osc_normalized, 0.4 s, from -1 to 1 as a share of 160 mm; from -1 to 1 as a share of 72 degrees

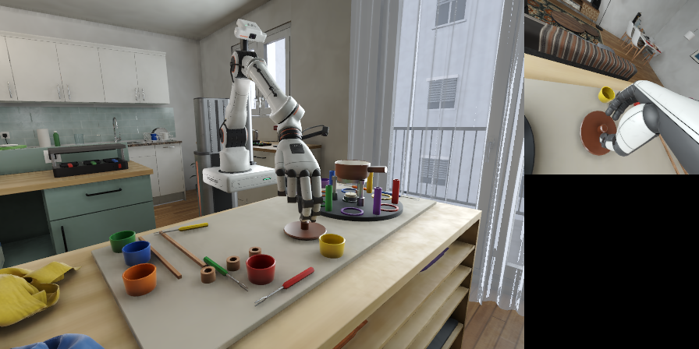R 741 -164 76, 0 0 -100, 87 -49 0, 43, tips 21 34 177, 33 99 178, 9 99 178, -14 57 94, -31 55 84. Base. Camera 1232 -634 315, -81 55 -20, 57 82 -3

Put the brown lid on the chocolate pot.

[-0.013, 0.009, -0.131, 0.002, 0.005, -0.007, 0.81, -0.001, 0.108, 0.001, -0.001, -0.093, 0.003, 0.000, -0.106, 0.001, 0.000, 0.000, 0.000, 0.000, 0.000, 0.000, 0.000, 0.000, 0.000]
